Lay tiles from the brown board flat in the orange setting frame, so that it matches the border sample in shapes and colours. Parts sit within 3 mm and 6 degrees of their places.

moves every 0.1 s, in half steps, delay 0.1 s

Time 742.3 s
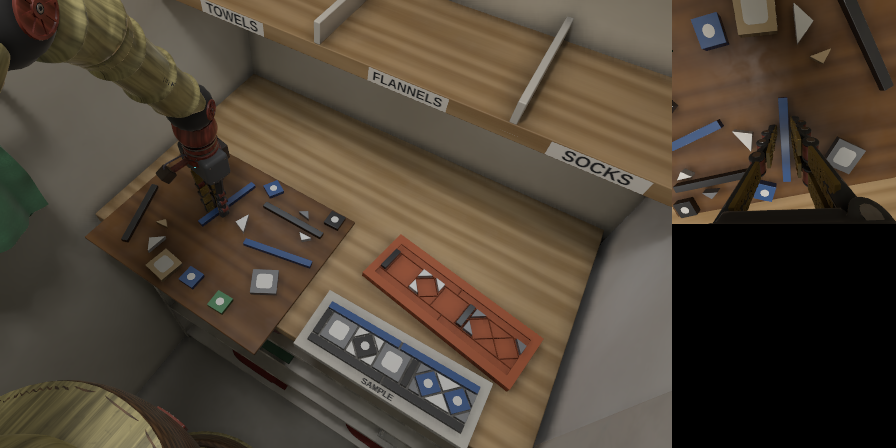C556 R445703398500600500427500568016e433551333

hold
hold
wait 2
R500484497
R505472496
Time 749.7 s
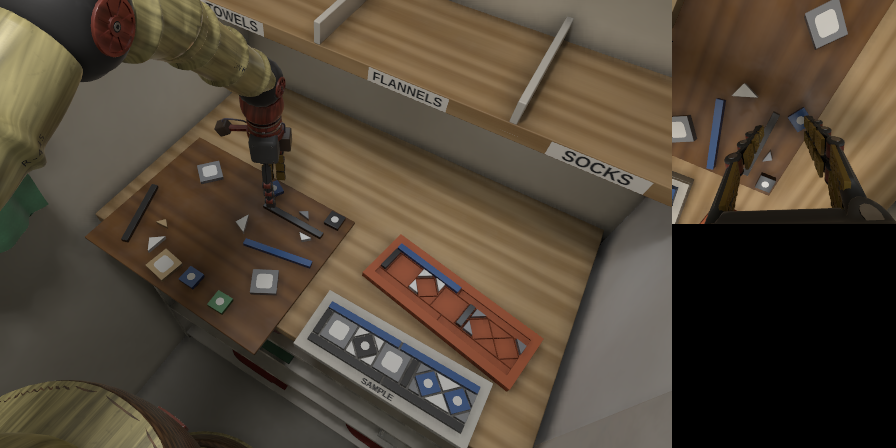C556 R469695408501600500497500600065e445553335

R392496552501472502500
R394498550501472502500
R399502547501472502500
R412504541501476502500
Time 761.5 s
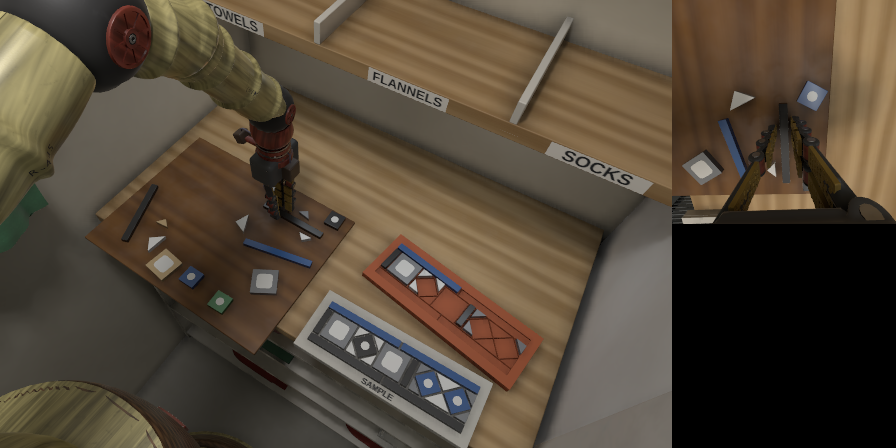C556 R479702397500600500553500585023e452554332

hold
hold
R500496497500500500488
R500498497
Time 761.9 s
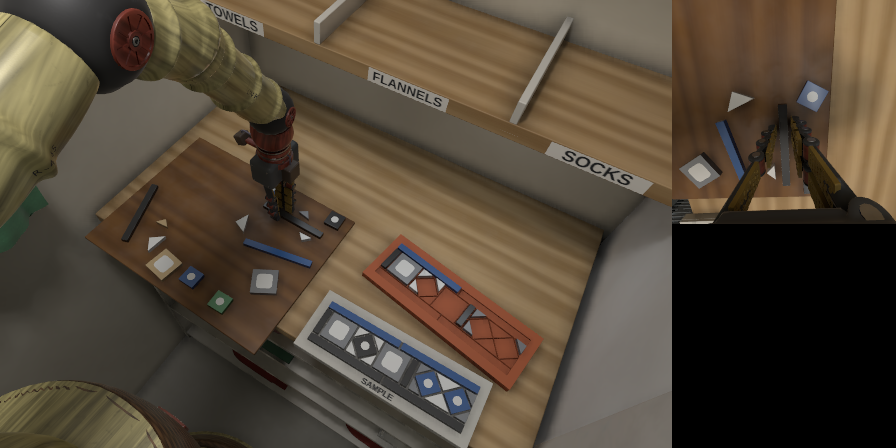C556 R479702397500600500553500585023e452554332

hold
hold
hold
hold
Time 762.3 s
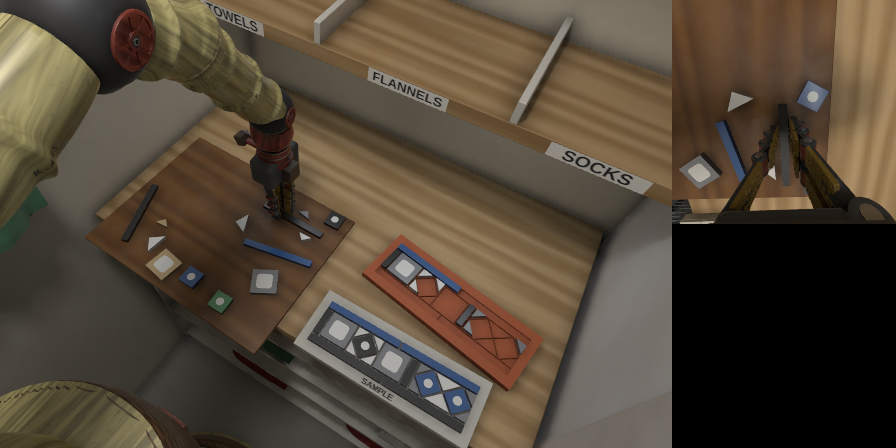C556 R479702397500600500553500585014e452554332

hold
hold
R500484497
R502472496500498500500
R511462491500488500500
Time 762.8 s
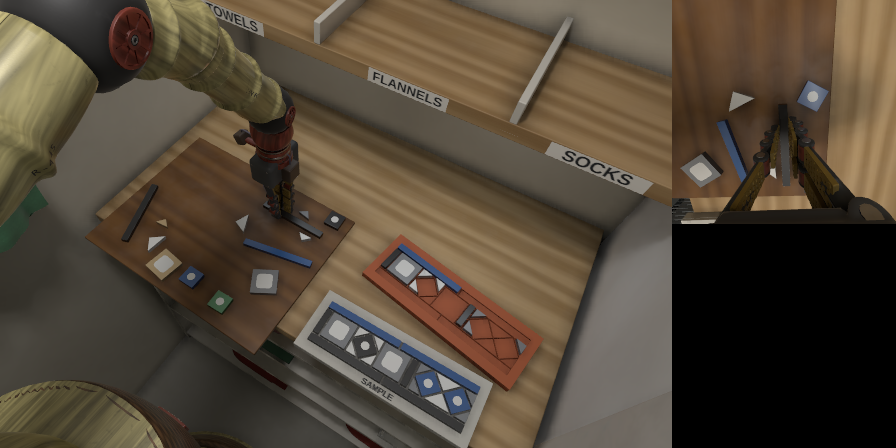C556 R479700397500600500552500585014e452552331

R522460482500474500500
R538470471500456500500
R552484460500442500500
R560494453501432502500
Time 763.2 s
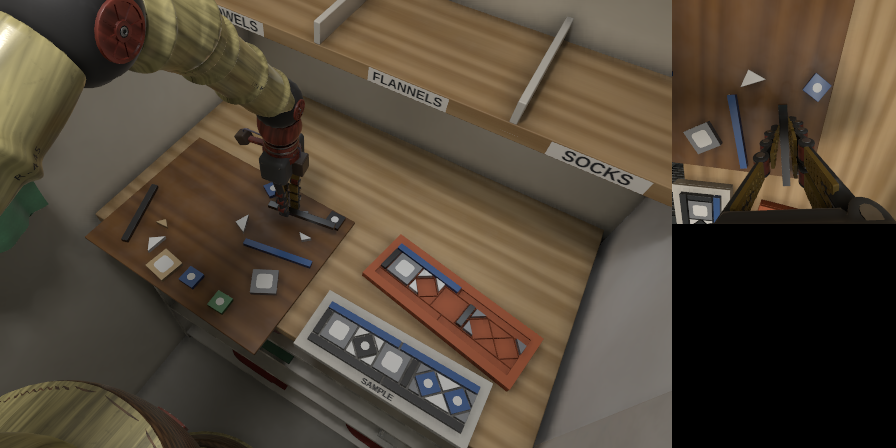C556 R486695392500600500525500597014e455548326

R563496454500428500500
R562498452499428498500
R560496453500428497500
R562496452502426499500
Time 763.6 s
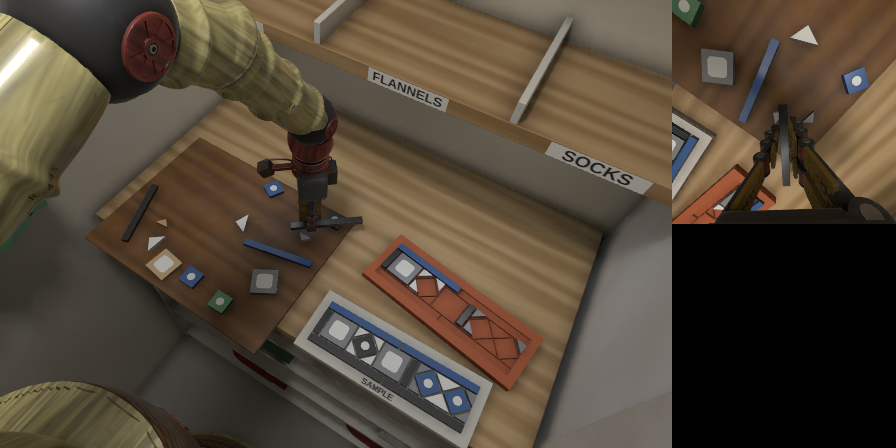C556 R499695382500600500472500596014e462547321

R562496452500426500500
R562496452500428500500
R563496454499428498500
R563496454499426498500
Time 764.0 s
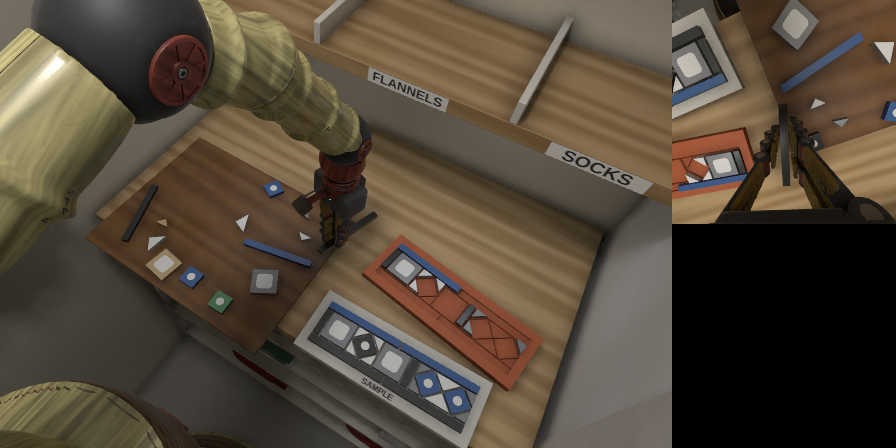C556 R513694372499600500427500568014e469547316

R562498452500426500500
R560498453502428499500
R560496453502428499500
R560496453500426497500
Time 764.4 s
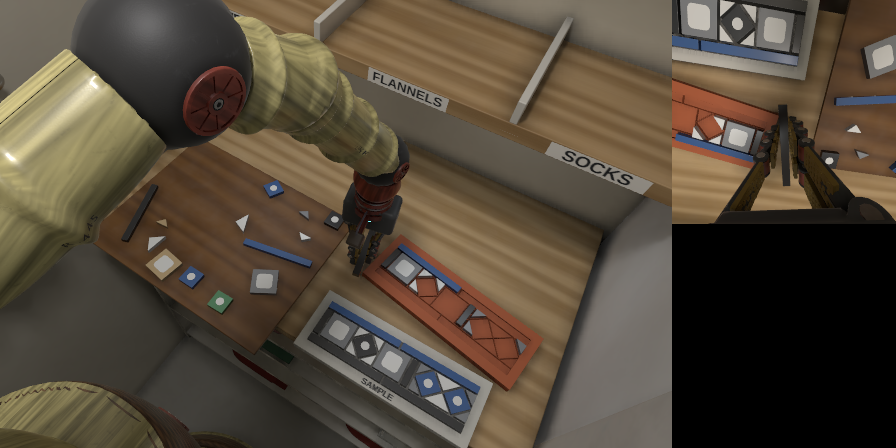C556 R526695362499600500402499521014e476548311

R560496453500426497500
R560498453500426500500
R561496455500428500500
R560498456500430497500
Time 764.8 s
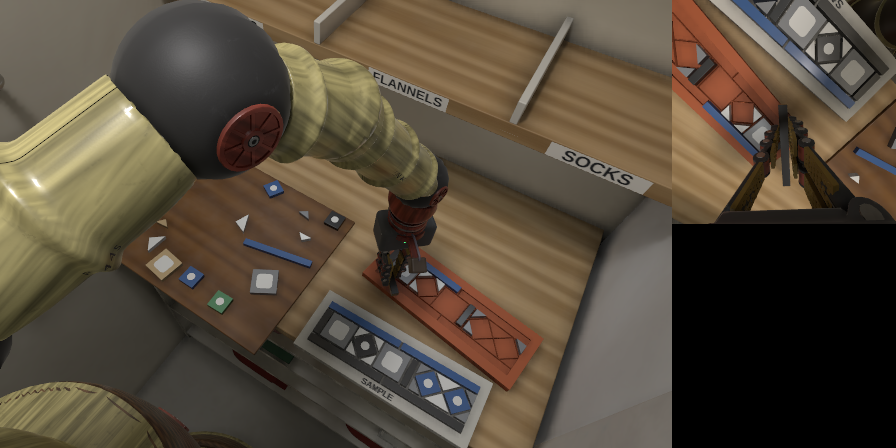C556 R540695353499600500405499467014e483550305

R555500457500432497500
R546504462499440498500
R537504470500452500500
R522506482502470499500
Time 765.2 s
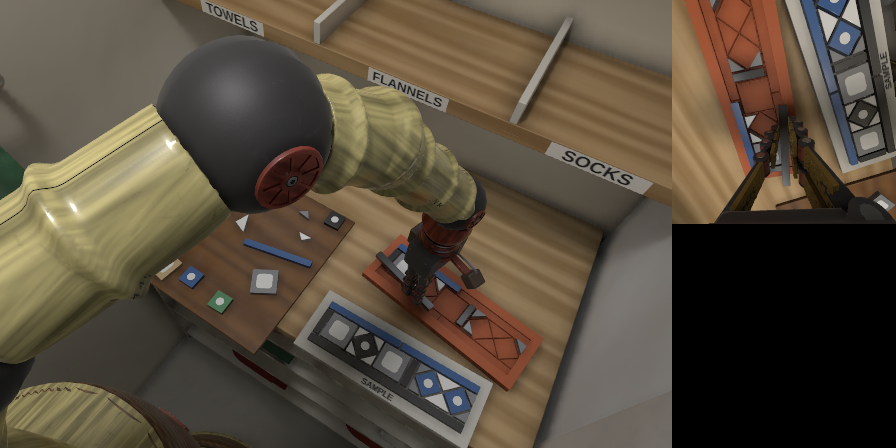C556 R550696345499600500428499430014e489552302

R511506491502484499500
hold
R499498498
R496498498
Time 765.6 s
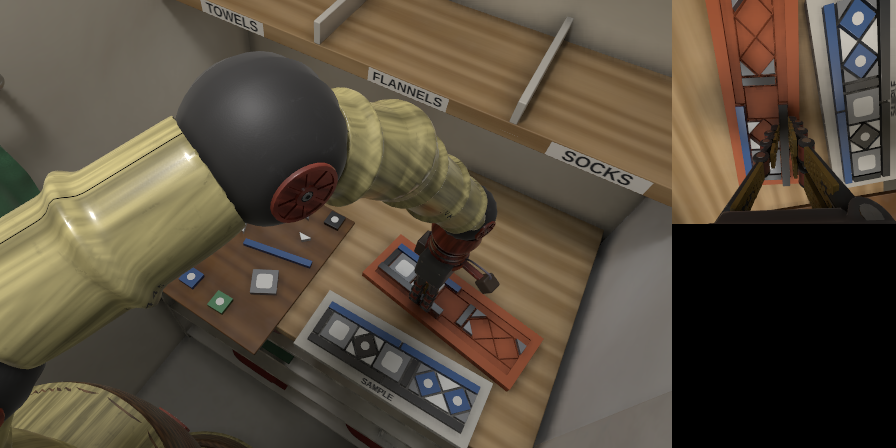C556 R552697344500600500433500425014e490553301

hold
hold
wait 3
R496496501
R494496502
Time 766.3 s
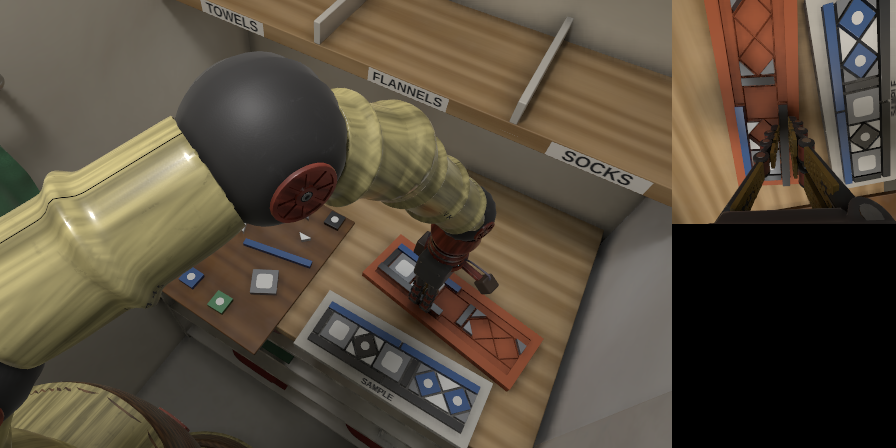C556 R552698344500600500433500425014e490553301

hold
hold
hold
R499504498
R497512497
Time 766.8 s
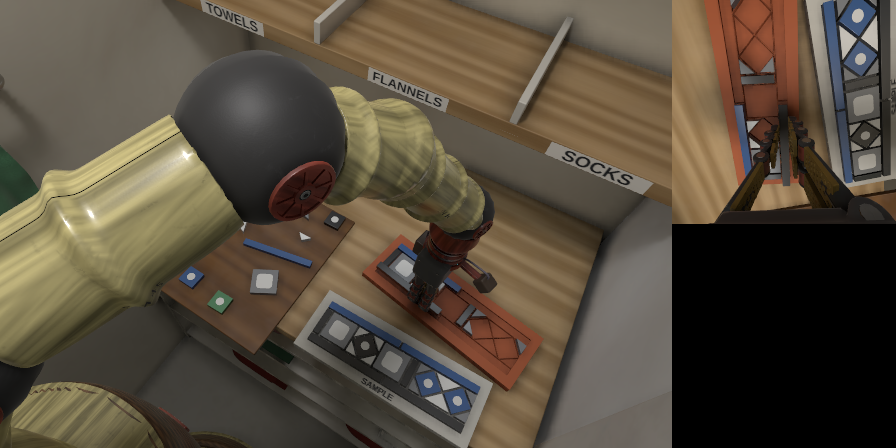C556 R552698344500600500433500425014e491554301

R496514498
R497510500
hold
hold
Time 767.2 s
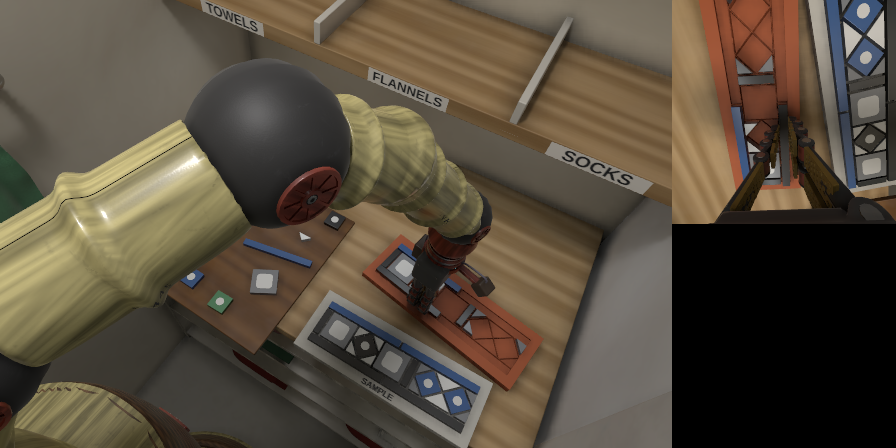C556 R552701344500600500433500425014e491556302

hold
hold
R497496500500500500510
R497496500500500500505
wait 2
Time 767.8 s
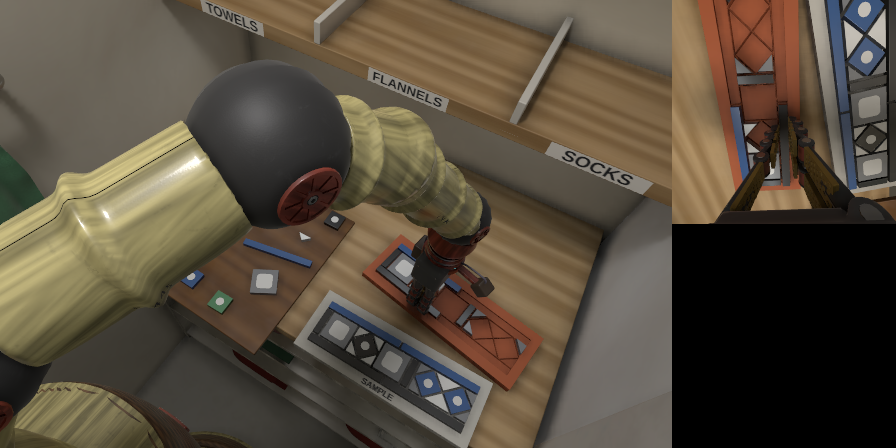C556 R552701344500600500433500425014e491556302

hold
hold
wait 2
R499488498
R494478499
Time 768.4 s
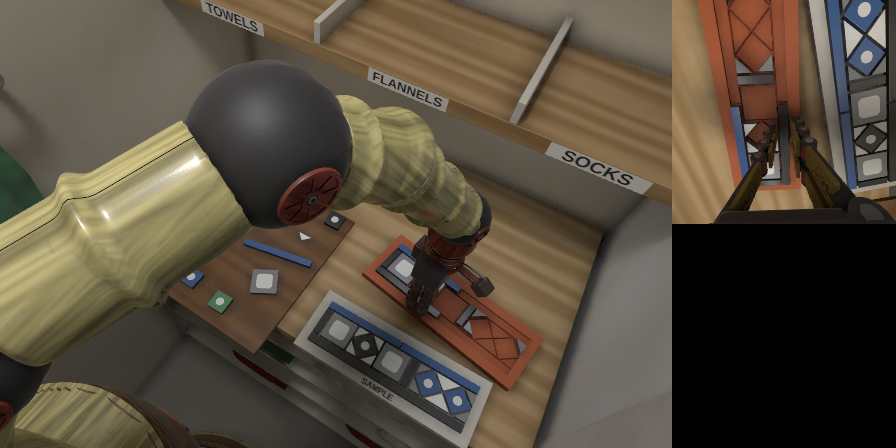C556 R552701344500600500433500425019e491555302

R478468502500506500500
R455466505500512500540
R425474510499522498540
R396486512499532498540
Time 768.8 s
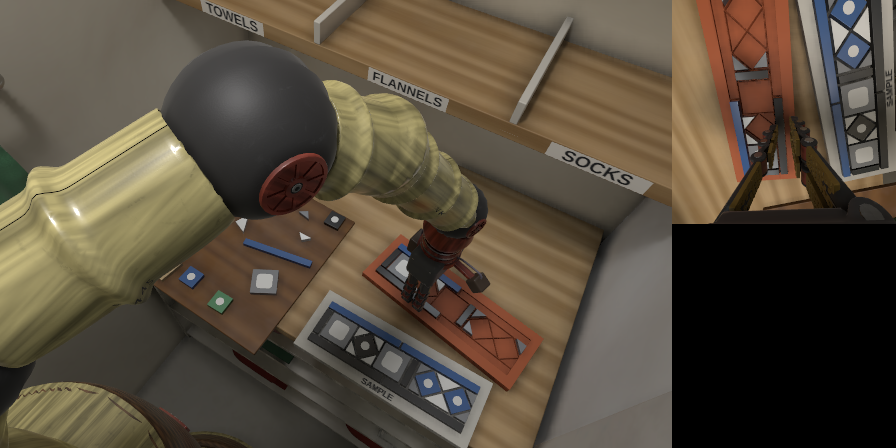C556 R546695345500600500429500430019e485549301

R382494514500536500540
R379494516500538503540
R378496515500540503540
R378498515498540501534
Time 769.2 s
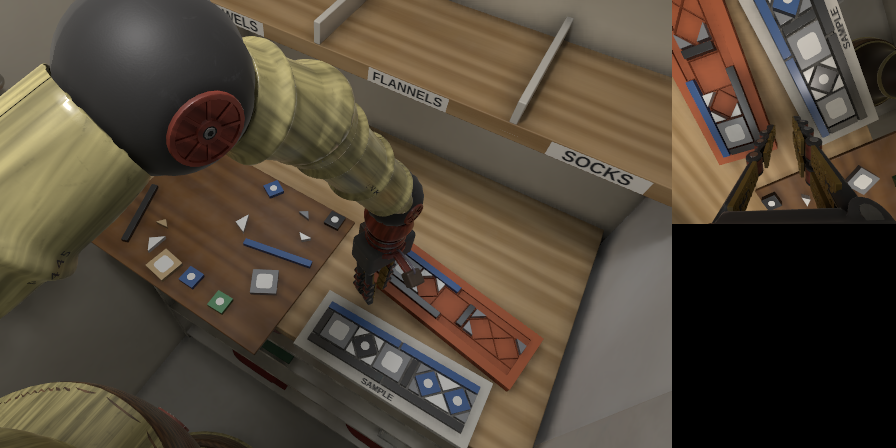C556 R521694348500600500413500451036e472541304

R376498513500538500500
R378496515501538502500
R379500513500538503500
R388502514500536503500
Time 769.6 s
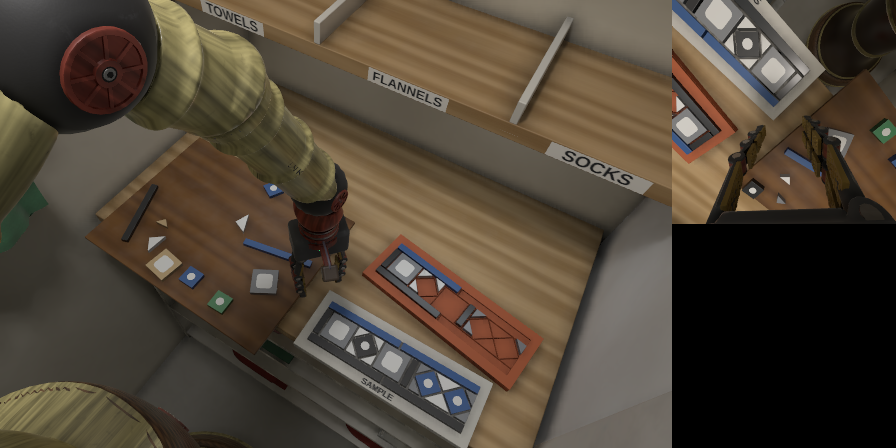C556 R495695351501600500402501478064e458536306

R404508512500530503500
R422508509501524502500
R450510505501516502500
R476508502500508503500
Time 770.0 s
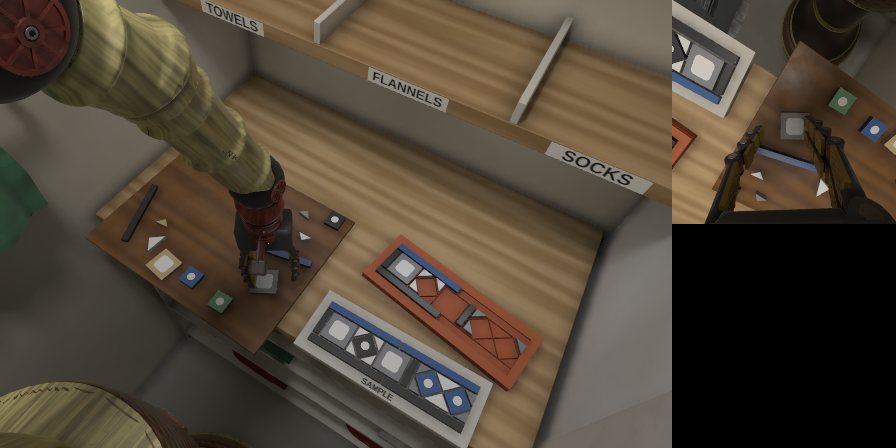C556 R476697354501600500400501499065e450536309

R493506501
R500504500
R500500497501500502500
hold
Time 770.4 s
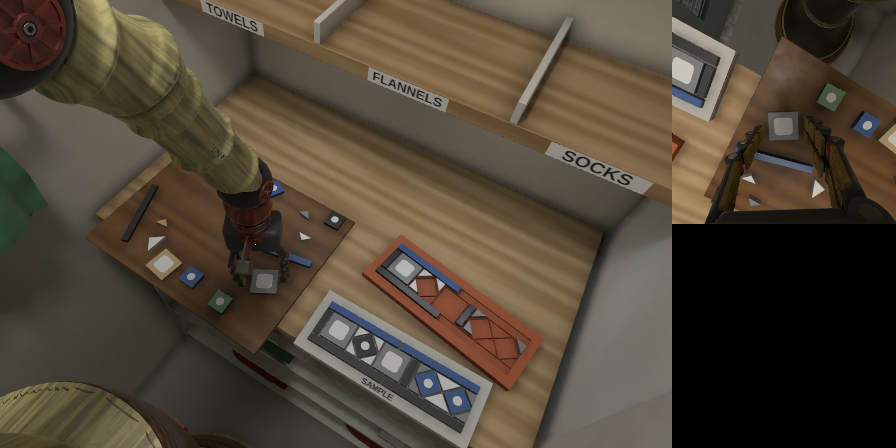C556 R474698355500600499400500501065e450537310

hold
hold
hold
hold
R503498497
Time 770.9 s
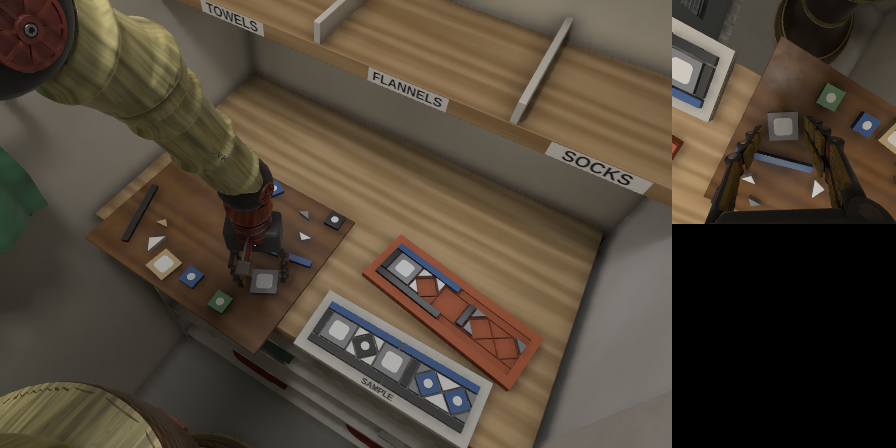C556 R474698355500600500400500501065e450537310

hold
R502498496
hold
hold
hold
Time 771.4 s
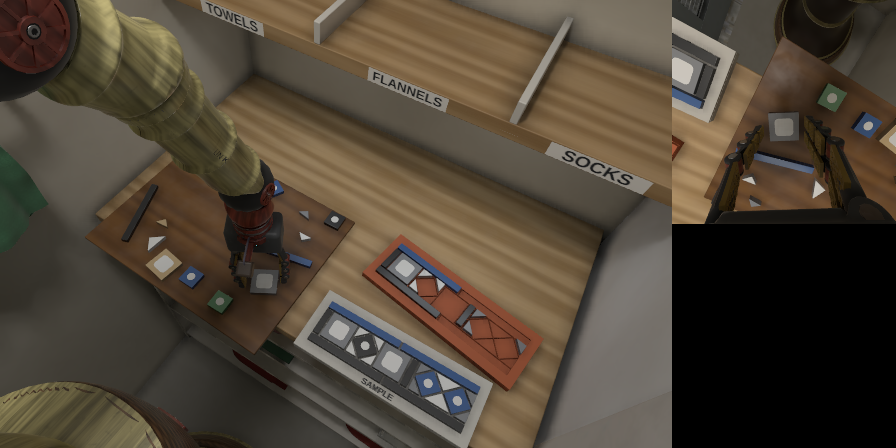C556 R474698354500600500400500501065e450537310

R502504499
R500512497500502500500
R500514497
R500510497
R500504497
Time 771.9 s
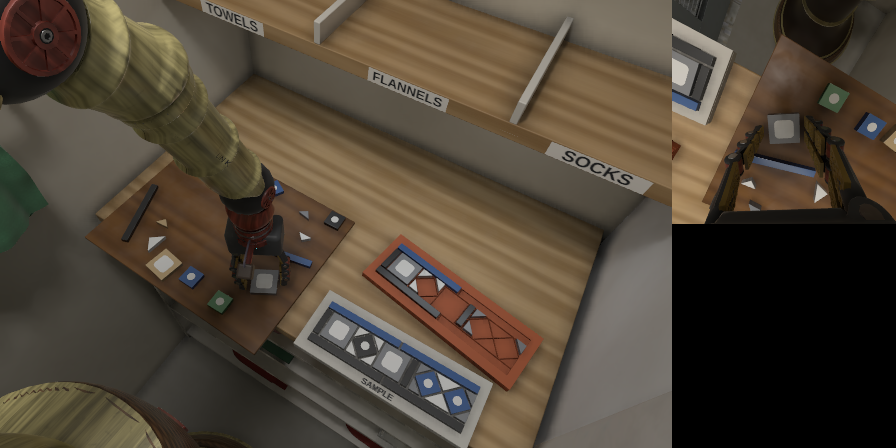C556 R474701355500600500400500502065e451539312

hold
hold
R500496497500500500484
hold
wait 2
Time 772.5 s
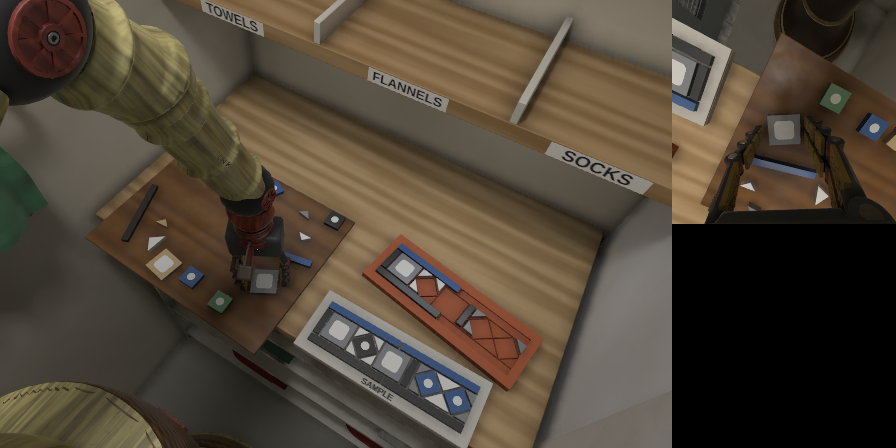C556 R474702354500600499400500502065e451539312

hold
hold
hold
hold
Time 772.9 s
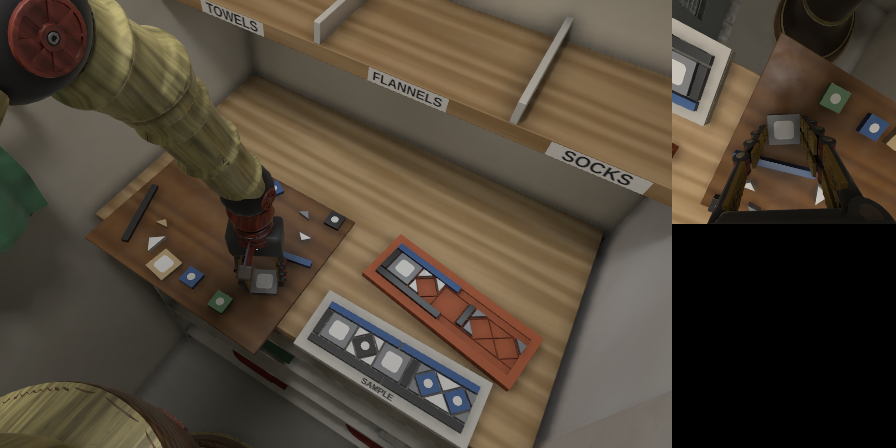C556 R474702354500600500400500502052e451539312

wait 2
R500488497
R503476497
R520464496502504499500
R543462493502510499500
R576472489501516502500
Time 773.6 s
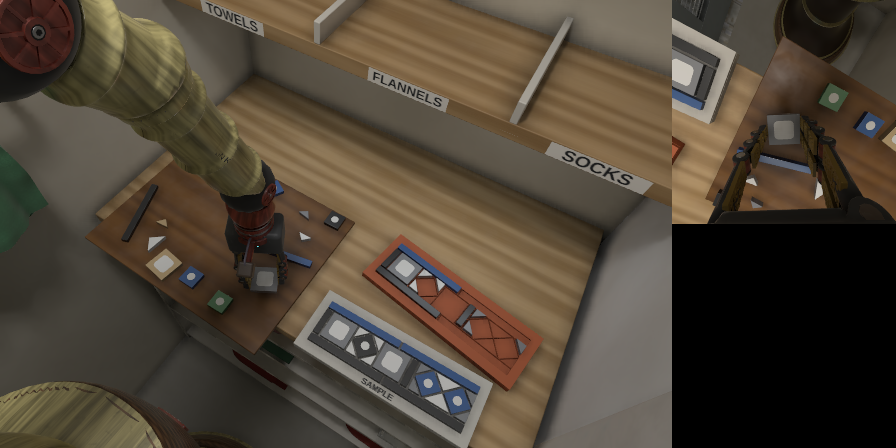C556 R477697354501600500400501504052e452536308

R602486486500522503500
R617496485500526500500
R621498484499528498500
R623498482499528498500
